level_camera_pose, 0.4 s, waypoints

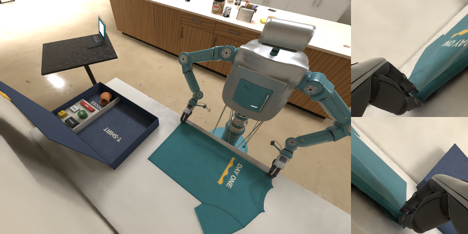R 76 954 720, -31 87 -39, -53 -50 -68, 0, tips 15 37 125, 21 50 125, 4 51 124. L 576 954 329, -31 87 -39, 54 50 68, 0, tips 15 -37 125, 22 -52 126, 3 -52 126. Base. Camera 980, 1 78 62, 100 -1 0
R519738430469587461447450432000t500500500i500500500m500500500 L644739332469587461554550568000t500500500i500500500m500500500 B500500500

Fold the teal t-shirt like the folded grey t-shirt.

R519738430469587461447450431043t501481500i500526500m500524501 L644738332469587461554550568042t500519499i500477499m501477499
